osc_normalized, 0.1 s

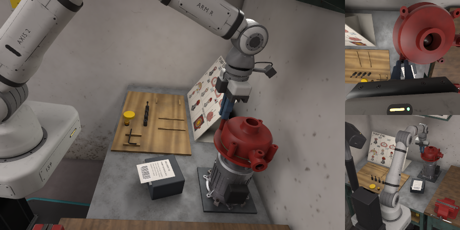R 665 96 294, -1 0 -100, 21 -98 0, 8. Base. Camera 507 -429 637, 1 82 -58, 99 7 11

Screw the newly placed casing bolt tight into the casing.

[0.000, 0.000, 0.000, 0.000, 0.000, -0.052, 1.00, 0.000, 0.000, 0.000]
